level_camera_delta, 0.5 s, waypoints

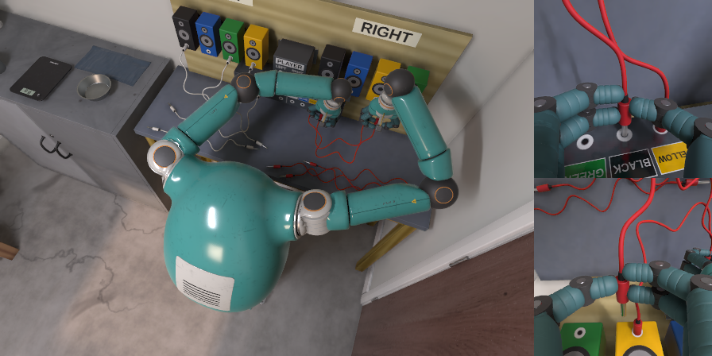R 353 857 637, 6 98 17, -94 0 33, 5, tips 0 -13 129, 12 8 131, -12 11 131. L 208 1011 774, -11 96 24, -89 -21 41, 5, tips 0 13 130, 12 -7 131, -12 -9 132. Base. Camera 1978, 1 89 46, 100 -1 0

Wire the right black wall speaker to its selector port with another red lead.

R500500500500500500495t500510494i500492496m500490495 L510500525500500500495t500487492i500510494m500513493 B500500500
